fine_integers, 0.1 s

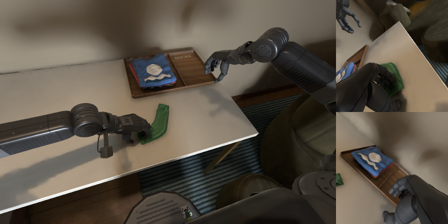R 503 -318 954, 8 9 -99, 97 21 10, 43, tips 15 18 124, 21 76 125, 4 76 125, -13 76 122, -28 79 109. L 382 22 806, 2 -9 -100, -19 98 -9, 44, tips 15 -17 124, 21 -76 125, 4 -76 125, -13 -77 122, -27 -79 109. Base. Head -17 49. Camera 109 15 1325, 56 -22 -80, -30 -95 5
50284,-31844,95389,19624,24339,1857,4329,1508,1772,12420,2136,7589,12525,411,7612,12524,-1297,7637,12157,-2764,7862,10914,38187,2195,80594,-2969,31156,-1378,4398,1521,-1724,12407,2086,-7604,12528,399,-7640,12519,-1297,-7663,12165,-2743,-7883,10935,0,0,0,-3014,8506

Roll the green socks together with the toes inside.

50300,-31852,95360,19642,24331,1881,4308,1521,1765,12421,2130,7537,12523,414,7568,12518,-1292,7589,12158,-2760,7810,10911,38202,2184,80543,-2990,31116,-1715,4254,1521,-1924,12407,2086,-7504,12528,404,-7610,12521,-1297,-7163,12165,-2743,-7383,10935,20,1,0,-3009,8504
